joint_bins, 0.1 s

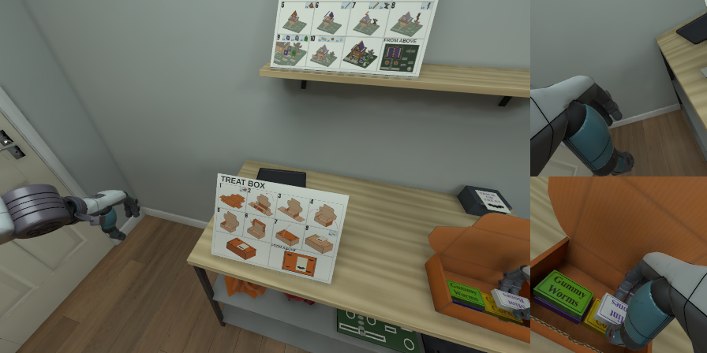R joints 96 116 -118 117 47 -31 46, 334 -685 80, -1 0 -100, 94 -35 -1, 40, tips 20 25 153, 30 85 154, 6 86 154. L joints 91 89 -101 128 43 -47 58, 532 423 176, 6 0 -100, -100 0 -6, 60, tips 21 -18 153, 30 -98 154, 6 -98 154. Torso joints 556. Base. Camera 130 -1 705, 76 -1 -65, -1 -100 0

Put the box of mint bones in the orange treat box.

130 126 122 125 123 131 133 55 128 128 128 128 128 128 128 128 128 128 128 128 128 128 128 128 130 128 128 128 128 128 128 128 128 128 128 128 128 128
